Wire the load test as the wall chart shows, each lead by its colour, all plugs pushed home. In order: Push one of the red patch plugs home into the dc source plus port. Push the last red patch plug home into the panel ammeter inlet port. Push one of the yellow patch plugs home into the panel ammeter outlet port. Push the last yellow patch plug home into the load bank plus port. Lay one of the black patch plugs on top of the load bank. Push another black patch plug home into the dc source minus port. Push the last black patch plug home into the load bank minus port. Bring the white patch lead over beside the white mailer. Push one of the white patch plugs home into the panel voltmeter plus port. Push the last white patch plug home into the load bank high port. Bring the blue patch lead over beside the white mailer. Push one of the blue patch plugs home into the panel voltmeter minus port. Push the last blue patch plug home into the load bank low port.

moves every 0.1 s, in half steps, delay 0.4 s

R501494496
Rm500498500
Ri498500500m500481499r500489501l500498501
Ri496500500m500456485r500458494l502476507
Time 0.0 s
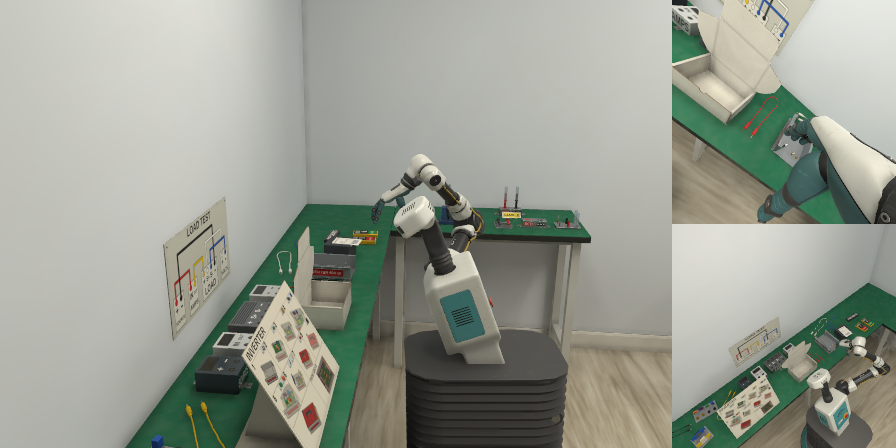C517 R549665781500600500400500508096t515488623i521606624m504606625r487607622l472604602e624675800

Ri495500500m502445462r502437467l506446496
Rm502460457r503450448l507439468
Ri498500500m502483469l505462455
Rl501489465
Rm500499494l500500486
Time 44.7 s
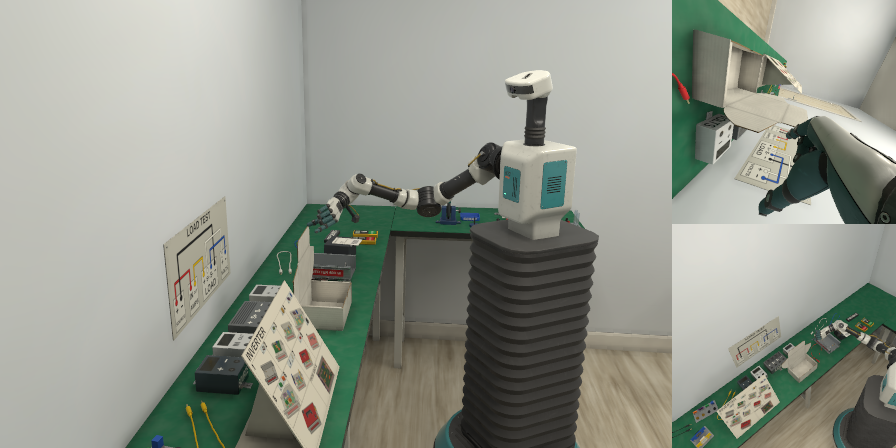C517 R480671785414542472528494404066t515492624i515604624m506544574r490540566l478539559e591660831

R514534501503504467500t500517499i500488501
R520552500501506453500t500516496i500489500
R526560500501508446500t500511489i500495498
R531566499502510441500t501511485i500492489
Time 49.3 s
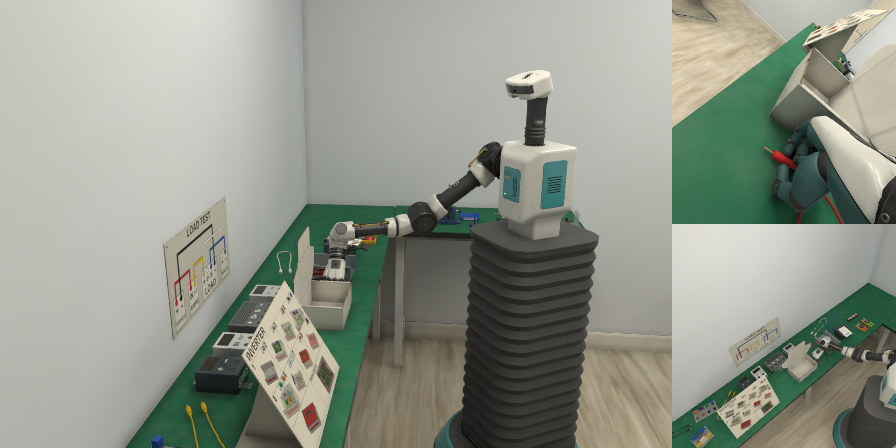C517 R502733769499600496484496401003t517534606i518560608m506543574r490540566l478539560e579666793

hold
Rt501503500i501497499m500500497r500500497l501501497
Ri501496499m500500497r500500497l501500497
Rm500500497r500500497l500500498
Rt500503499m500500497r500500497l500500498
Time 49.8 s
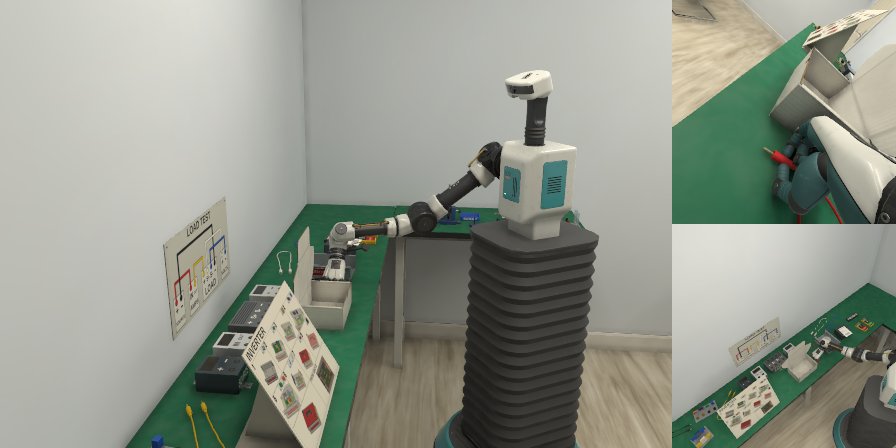C517 R502733768499600495484495401001t518534605i518558607m506543572r490540564l479539558e579666793

hold
Rm500500497r500501498l500501498
hold
hold
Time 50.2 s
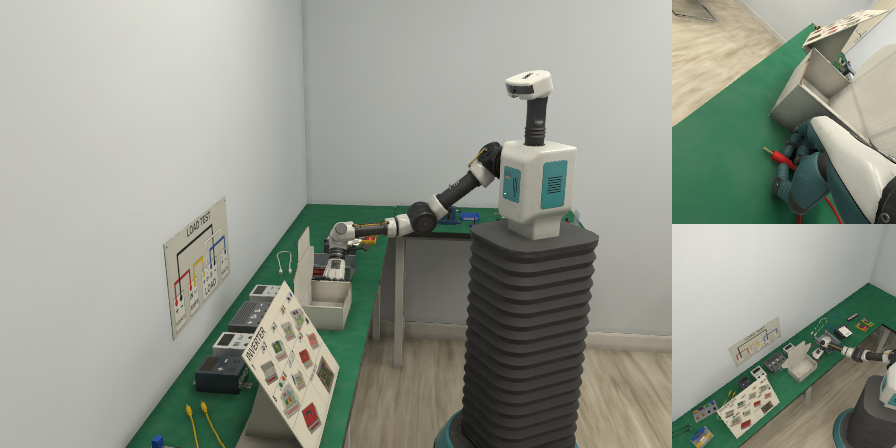C517 R502733768499600495484495401001t518535606i519557607m506544568r490540560l479539555e579666793

R503492500m500501498r499501499l500501499
R504488501
R504482501
R504478498
R504482498
hold
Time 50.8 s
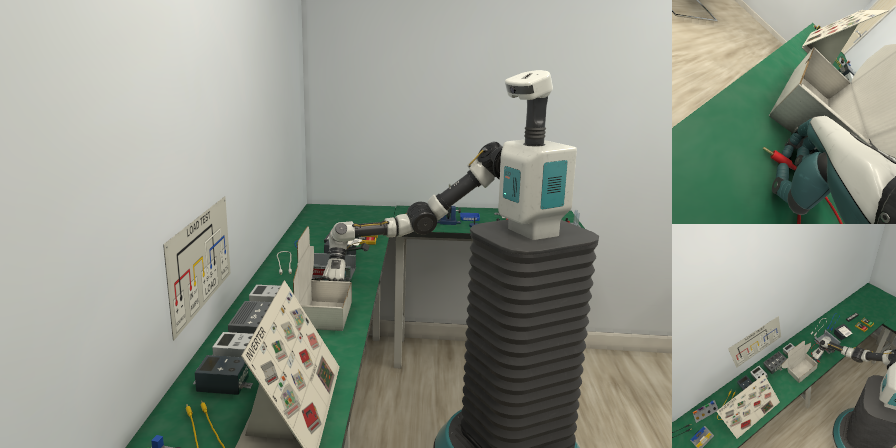C517 R502733768499600495484495401001t518535606i519557608m506544565r490541558l479541553e579666793

hold
hold
R501472498t501507497i501493496m500500501r500501500l500500501
R503448500t501512494i502488493
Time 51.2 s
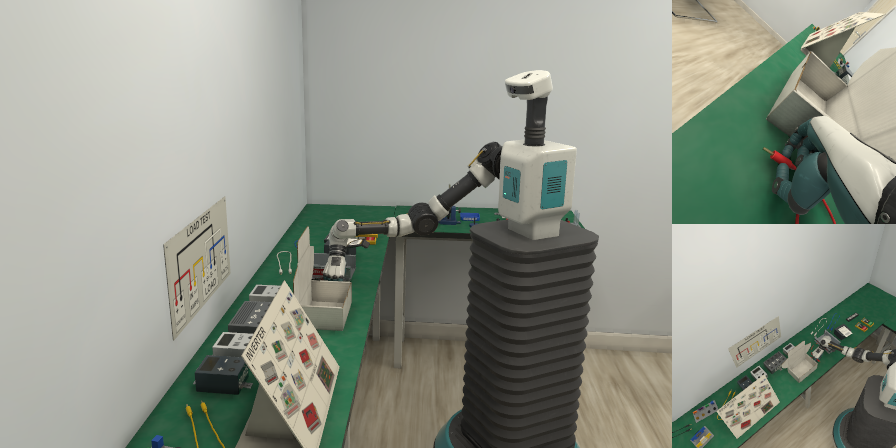C517 R502730768499600496484495401001t518535606i519557608m506545564r490541558l478541552e581667794

R513436503496498502500t502515492i503486491r500501499l501500500
R525438504492498501500t502515492i503486492m500500499l501500499
R540446501486496502500r500501498
R552452495482494504500t502514493m500500498l500501499
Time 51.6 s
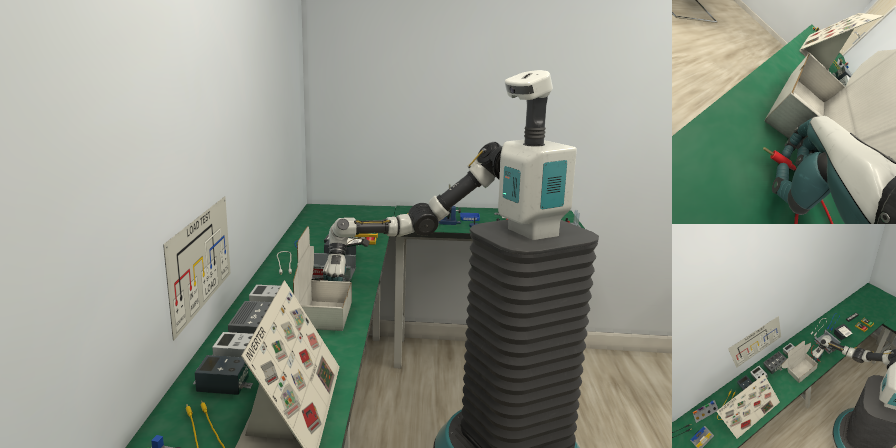C517 R502727768499600496484495401001t518535606i519556607m506545564r490542558l478541553e581667794

R562464482480492503500i503486491
R562468472482494501500
R558470464482498501500
R555470459483500502500
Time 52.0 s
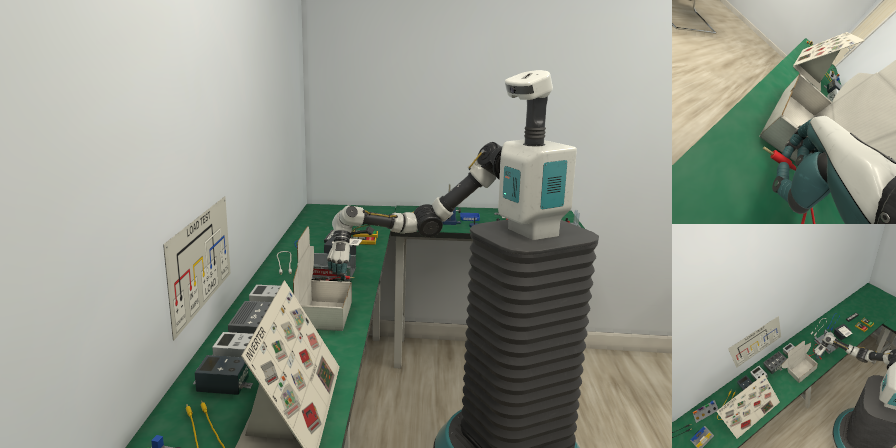C517 R507716769498599489486488402000t518536605i519556608m506545564r490543557l479541552e586671802

R551466456484502501500
R546460457484504501500
R539452456484506501500
R532444459487508500500
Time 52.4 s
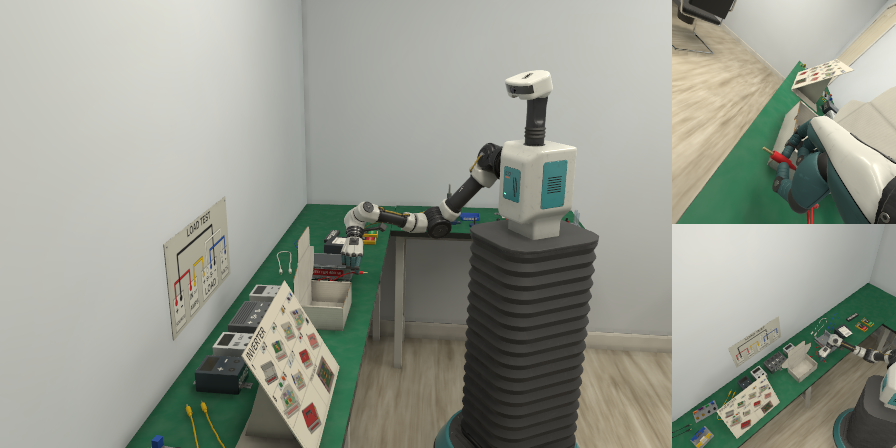C517 R519709763496597476489476404000t518536605i519556608m506545563r490543556l478542551e596676812

R518436466488510499500
R505428476490514500500
R490418490492518501500
R479412501494522501500
